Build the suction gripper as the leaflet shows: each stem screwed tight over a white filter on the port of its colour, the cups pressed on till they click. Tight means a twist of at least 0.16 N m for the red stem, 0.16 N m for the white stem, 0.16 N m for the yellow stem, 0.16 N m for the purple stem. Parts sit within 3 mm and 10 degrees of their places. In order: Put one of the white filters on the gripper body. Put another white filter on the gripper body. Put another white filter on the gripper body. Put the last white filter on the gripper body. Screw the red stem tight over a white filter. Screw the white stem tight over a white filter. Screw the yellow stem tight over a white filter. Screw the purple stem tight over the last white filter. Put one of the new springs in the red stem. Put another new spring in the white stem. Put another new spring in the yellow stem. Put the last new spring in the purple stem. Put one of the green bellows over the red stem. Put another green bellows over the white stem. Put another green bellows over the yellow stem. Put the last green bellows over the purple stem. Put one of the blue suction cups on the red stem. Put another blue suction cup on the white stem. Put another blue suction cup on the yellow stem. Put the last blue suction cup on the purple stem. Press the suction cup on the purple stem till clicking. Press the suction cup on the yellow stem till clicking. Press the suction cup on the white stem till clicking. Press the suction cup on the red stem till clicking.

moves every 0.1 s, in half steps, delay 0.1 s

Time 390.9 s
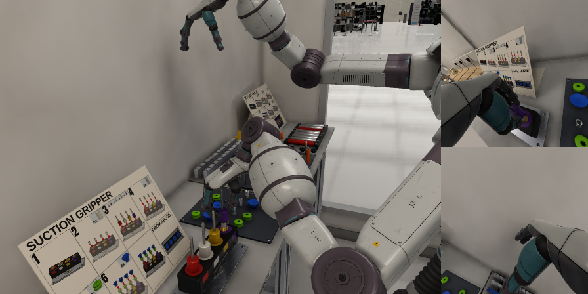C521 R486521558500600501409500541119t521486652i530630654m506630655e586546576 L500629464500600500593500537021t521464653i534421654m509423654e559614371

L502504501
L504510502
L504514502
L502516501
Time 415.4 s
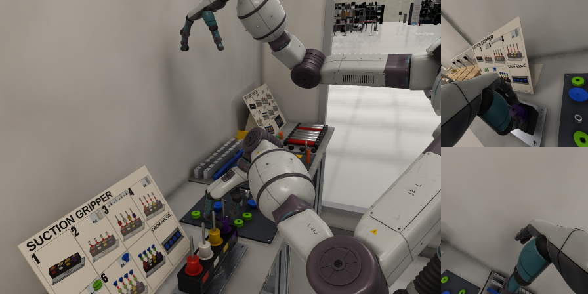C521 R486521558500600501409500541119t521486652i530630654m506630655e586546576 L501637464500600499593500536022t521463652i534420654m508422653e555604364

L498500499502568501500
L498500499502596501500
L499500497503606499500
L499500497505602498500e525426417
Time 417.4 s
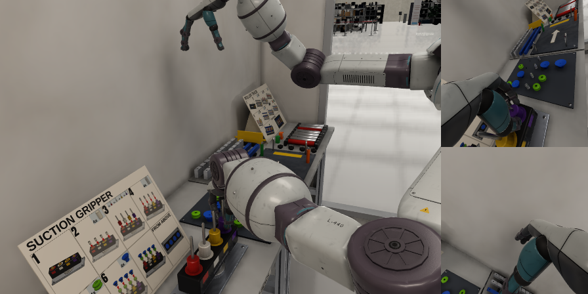C521 R486521557500600501409500541119t521486652i530630654m506630655e586546576 L501637463501600499545499411027t520466652i534418654m508418654e560578337

L500498500501424503500
L498498499498416504500m500501499
L498498499498408504500m500502499
L499498502498400504500
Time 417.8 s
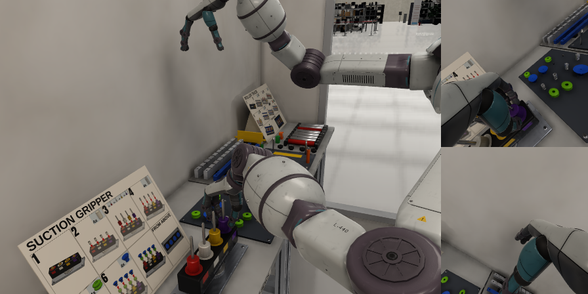C521 R486521557500600501409500541119t521486652i530630654m506630655e586546576 L501637464501600500589499455027t521466652i534418654m508419653e559587342

L498498504496392503500t501502501i499498500m501497501
L496496503496404503500t501499501
L499496502496428503500t500497501e476546582
L498496499496456505500i500498501
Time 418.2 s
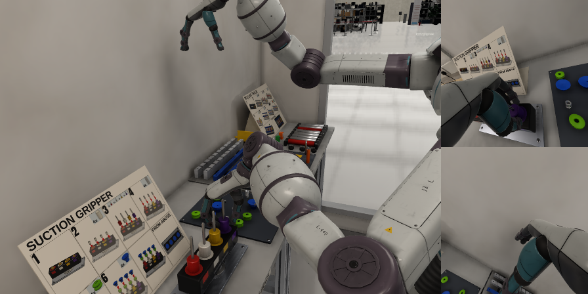C521 R486521558500600501409500541119t521486652i530630654m506630655e586546576 L501637464501600501599499516030t521467653i534417654m509417654e556598356

L498496499496478503500t500499500
L498498499497504501500t501489497i499504499m500505499
L498500499497528501500t503478493i499511497m499510497
L498500499499560502500t503472490i499513496m499513495
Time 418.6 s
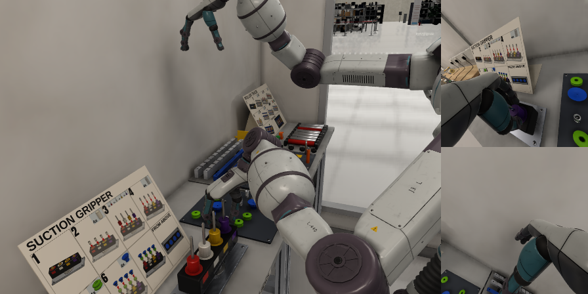C521 R486521558500600501409500541119t521486652i530630654m506630655e586546576 L501637464500600500595500530026t521464653i533417654m509418654e554600360

L496500498502590501500i499511497m499510496e526434406
L497498496504604500500t502473491i498511497m500510496
L497498496504604500500
L496498498504596500500
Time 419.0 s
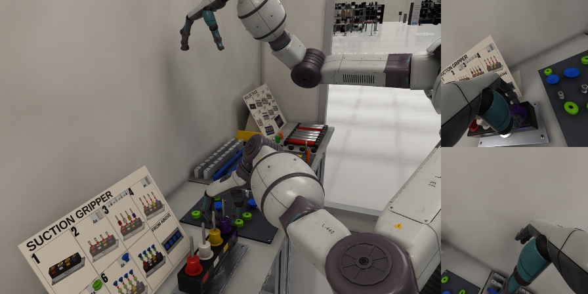C521 R486520557500600501409500540119t521486652i530630654m506630655e586546576 L501637464500600498597500477022t522462652i534419654m508420653e558590347

L497498501505584498500
L497500501505576498500e501450471
L497500501505572498500
L499498502504572500500
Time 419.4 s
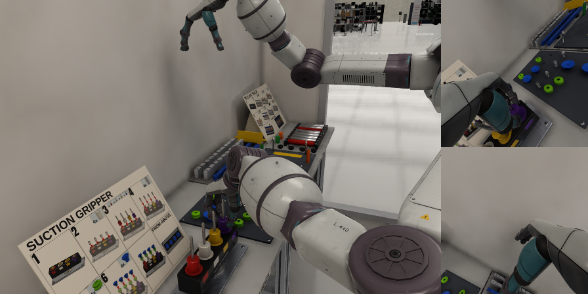C521 R486521557500600501409500540119t521486652i530630654m506630655e586546576 L501637463499600499559499419022t522461652i533419654m508420653e560578337

L499498502503572499500
L499498502503570499500t500482495i499508498m500507498
L501498503504568497500t500495499i500503500m500502500
L501498503501556498500t500501500i500499500m500499500e478508531
